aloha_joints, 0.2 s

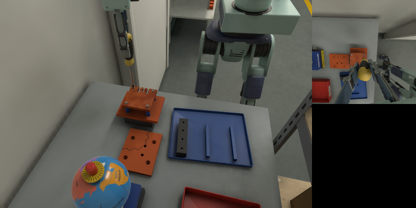R joints 61 34 20 81 -13 66 40, 408 -413 260, 0 -1 -100, -98 -19 0, 32. Torso joints 397. Base. Camera 902 -241 589, -65 -12 -75, -14 99 -3
[1.063, 0.601, 0.355, 1.422, -0.223, 1.150, 0.704, 0.23, 0.397, 0.000, 0.000, 0.000]

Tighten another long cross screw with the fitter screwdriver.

[1.007, 0.588, 0.264, 1.433, -0.164, 1.133, 1.033, 0.17, 0.397, 0.000, 0.000, 0.000]
